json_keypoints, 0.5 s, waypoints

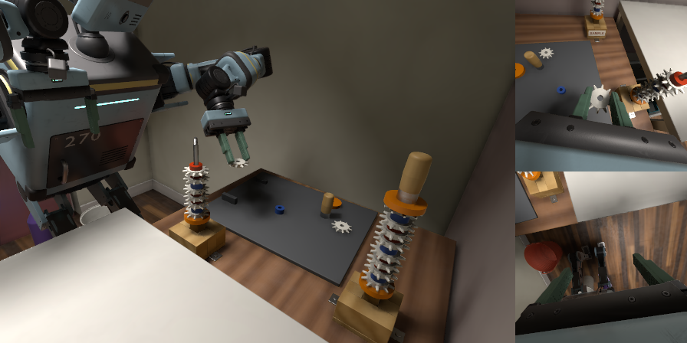R 291 -164 1007, 0 0 -100, 0 -100 0, 110. L 524 107 943, 65 -28 -71, -40 -92 0, 32. Base. Camera 903 -399 1208, -48 76 -43, 83 56 7
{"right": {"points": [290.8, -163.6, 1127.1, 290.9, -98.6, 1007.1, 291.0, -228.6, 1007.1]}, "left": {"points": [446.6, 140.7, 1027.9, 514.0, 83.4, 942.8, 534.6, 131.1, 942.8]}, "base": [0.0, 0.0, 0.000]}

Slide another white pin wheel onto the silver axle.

{"right": {"points": [291.0, -163.6, 1126.9, 291.1, -98.6, 1006.9, 291.1, -228.6, 1006.9]}, "left": {"points": [467.8, 86.2, 1142.8, 516.5, 15.9, 1057.9, 532.2, 30.1, 1057.9]}}
